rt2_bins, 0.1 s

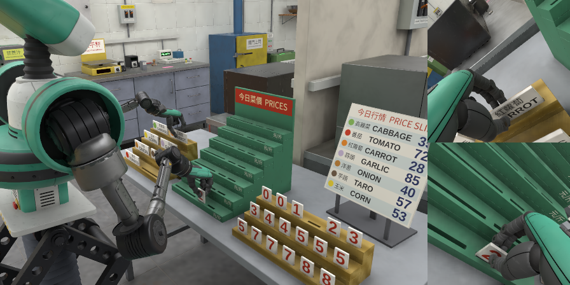R 476 -27 57, 14 -1 -99, 99 -2 14, 2, tips 16 39 124, 24 56 125, 6 56 125, -10 43 56, -22 42 51. L 618 315 163, 21 0 -98, -98 1 -21, 15, tips 15 -32 124, 24 -62 126, 7 -61 126, -10 -40 66, -21 -39 60. Base. Camera -191 -930 662, 59 73 -35, 77 -64 -3

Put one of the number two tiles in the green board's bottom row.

0 128 128 127 128 128 128 245 128 126 129 128 129 128 128 129 128 128 128 128 128 128 128 128 128 128 128 128 128 241 128 128 128 128 129 128 128 129 128 128 128 128 128 128 128 128 128 128
